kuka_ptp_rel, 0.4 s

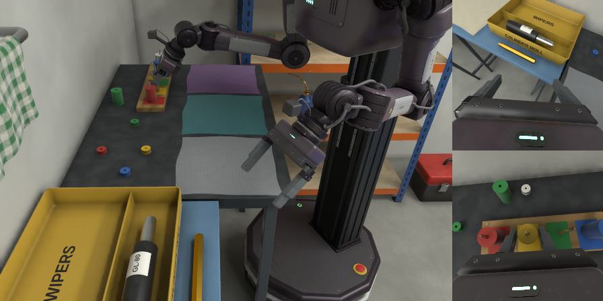R joints -13 -1 30 115 -19 -66 17, 446 -431 846, 52 -25 -82, -43 -90 0, 45. L joints -24 -8 18 136 -34 -63 17, 442 261 934, 71 0 -71, 0 -100 0, 110. Torso joints 757. Base. Camera 773 734 1422, -38 -72 -58, -89 46 1

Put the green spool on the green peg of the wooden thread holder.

R: PTP_REL {A1 0.86, A2 -1.06, A3 1.31, A4 1.59, A5 -1.66, A6 -1.90, A7 -0.10}
R: GRIP(51.6)
L: PTP_REL {A1 0.02, A2 -0.05, A3 0.07, A4 -0.02, A5 -0.09, A6 0.02, A7 0.01}
